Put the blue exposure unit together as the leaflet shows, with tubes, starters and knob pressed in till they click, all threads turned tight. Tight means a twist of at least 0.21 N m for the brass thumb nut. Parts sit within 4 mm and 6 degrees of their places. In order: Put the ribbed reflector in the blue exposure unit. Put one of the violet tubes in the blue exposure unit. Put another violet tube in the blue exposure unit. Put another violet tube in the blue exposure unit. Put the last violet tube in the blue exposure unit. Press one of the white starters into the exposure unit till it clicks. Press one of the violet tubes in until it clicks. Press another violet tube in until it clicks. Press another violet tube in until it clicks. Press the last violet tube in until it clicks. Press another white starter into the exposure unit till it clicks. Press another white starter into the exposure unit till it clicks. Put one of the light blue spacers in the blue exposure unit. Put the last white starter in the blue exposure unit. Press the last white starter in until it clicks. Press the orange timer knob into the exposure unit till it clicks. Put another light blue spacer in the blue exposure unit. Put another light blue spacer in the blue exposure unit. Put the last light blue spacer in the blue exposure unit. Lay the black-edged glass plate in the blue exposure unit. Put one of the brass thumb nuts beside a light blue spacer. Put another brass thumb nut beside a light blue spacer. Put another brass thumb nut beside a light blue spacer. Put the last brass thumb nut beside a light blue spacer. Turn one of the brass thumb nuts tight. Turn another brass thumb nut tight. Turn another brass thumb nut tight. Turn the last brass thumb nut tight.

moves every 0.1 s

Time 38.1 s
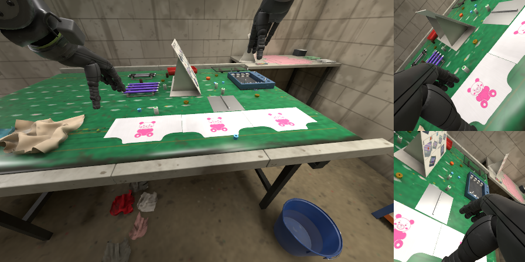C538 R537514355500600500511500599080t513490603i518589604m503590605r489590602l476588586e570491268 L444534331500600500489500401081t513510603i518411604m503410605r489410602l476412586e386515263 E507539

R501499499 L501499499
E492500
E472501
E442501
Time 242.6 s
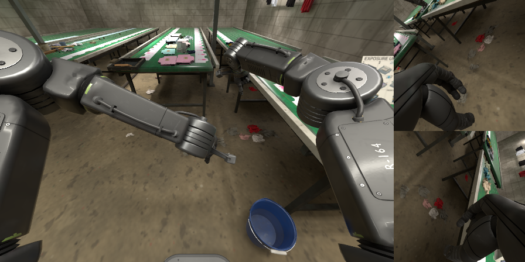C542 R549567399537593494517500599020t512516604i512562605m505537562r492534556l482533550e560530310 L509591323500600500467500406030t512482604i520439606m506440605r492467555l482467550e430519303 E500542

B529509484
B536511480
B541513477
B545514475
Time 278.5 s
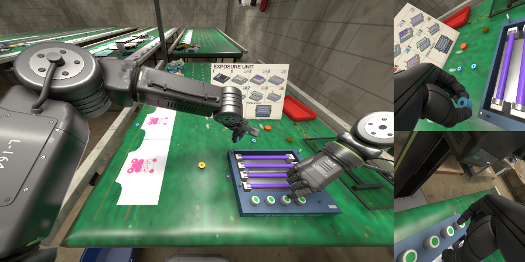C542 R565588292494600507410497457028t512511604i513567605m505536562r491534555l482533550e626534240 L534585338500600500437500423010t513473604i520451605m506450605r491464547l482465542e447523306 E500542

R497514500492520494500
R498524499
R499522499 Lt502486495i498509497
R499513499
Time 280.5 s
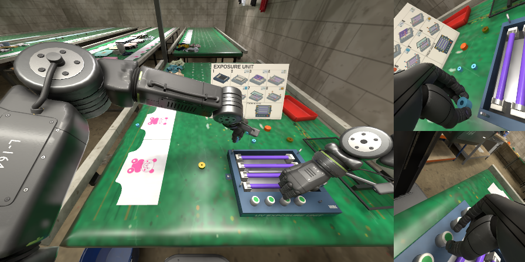C542 R565597292500600500404500473007t513524604i513551606m506536562r491534556l482533550e625533242 L534585338500600500437500423010t512473604i519451606m505451605r491464547l482465542e447523306 E500542

Rt500504500i501496500
R500501499t500504500
R500505499t500504500i500498500
R499510498t500504500
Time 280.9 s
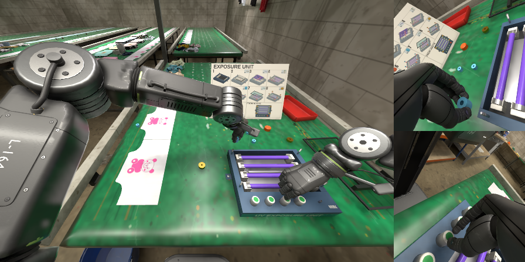C542 R565598292500600500404500473001t513529604i514548606m506536562r491534556l482533550e625533242 L535585338500600500437500423010t512473604i519451606m505451605r491464547l482465542e447523306 E500542

R499512498t500505499i500494498e501502503
R499513499t502517493i503483492m500500498r500500498l500500498
R500513499t500503499i501496499m499500500r501500500l500499500
R501515500t500507498i501493498m500500499r500500499l500500499
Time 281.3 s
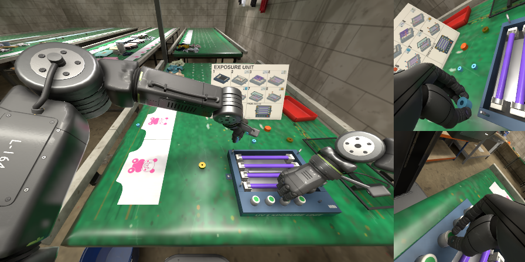C542 R565600292500600500404500473000t513530604i514546605m505536562r492534555l482532549e626534244 L535585338500600500437500423010t512473604i519451606m505451605r491464547l482465542e448523307 E500542

Rt500507498m500500499r500500499
R502513500m500500498l500501499
R502506500r500501498l500501499
R502499500
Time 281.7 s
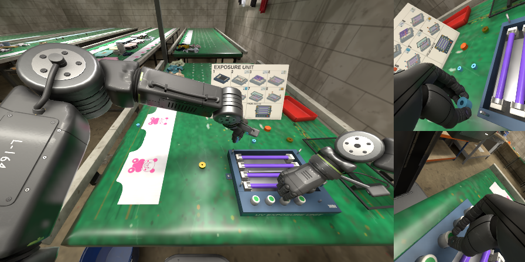C542 R565600293500600500404500473000t513530604i514545605m505537560r492534554l482533548e626534244 L535586338500600500437500423010t512473604i519451606m505451605r491464547l482465542e448523307 E500542

R502493500m500500499l500500499
R501489500
R500489499t500497501i500502500m500500502r500500502l500500501
Rt500497502m500500503
